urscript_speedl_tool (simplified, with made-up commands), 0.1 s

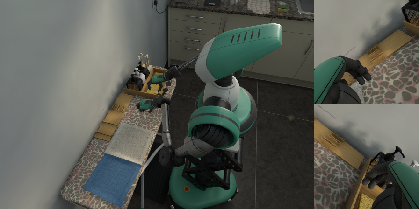R -68 1038 1025, -23 97 1, -95 -22 24, 48, tips 15 16 124, 23 78 125, 6 79 125, -10 40 66, -22 39 59. L -128 1037 836, -19 98 11, 92 21 -34, 48, tips 14 -15 124, 24 -78 125, 6 -78 125, -10 -40 66, -22 -39 60. Base. Camera 1903, -4 76 65, 100 5 0

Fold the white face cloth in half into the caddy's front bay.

right: speedl(in_tool([0.070, 0.014, 0.013, 0.00, 0.00, 0.00]), a=5)
right: rq_move(126)
right: set_thumb([0.000, 0.000, 0.000])
right: set_index([0.000, 0.000, 0.000])
right: set_middle([0.000, 0.000, 0.000])
right: set_ring([0.000, 0.000, 0.000])
right: set_little([0.000, 0.000, 0.000])
left: speedl(in_tool([-0.074, -0.007, 0.002, 0.00, 0.00, 0.00]), a=5)
left: rq_move(127)
left: set_thumb([0.000, 0.000, 0.000])
left: set_index([0.000, 0.000, 0.000])
left: set_middle([0.000, 0.000, 0.000])
left: set_ring([0.000, 0.000, 0.000])
left: set_little([0.000, 0.000, 0.000])
set_base([0.000, 0.000, 0.00])
